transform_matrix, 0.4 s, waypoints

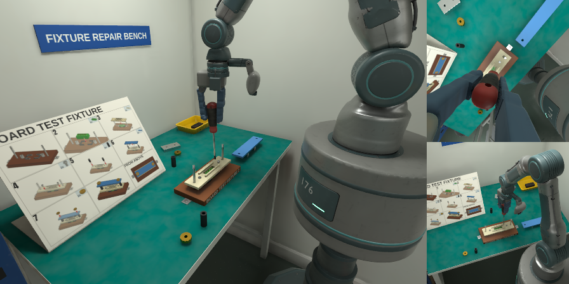R 345 -275 222, 1 0 -100, -86 52 0, 30. Base. Camera 589 408 483, -29 -85 -43, -95 32 0
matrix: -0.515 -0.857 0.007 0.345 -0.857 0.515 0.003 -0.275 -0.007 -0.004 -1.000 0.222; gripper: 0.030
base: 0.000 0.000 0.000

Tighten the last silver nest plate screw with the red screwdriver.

matrix: -0.014 -1.000 0.002 0.329 -1.000 0.014 0.001 -0.289 -0.001 -0.002 -1.000 0.218; gripper: 0.021
base: 0.000 0.000 -0.001
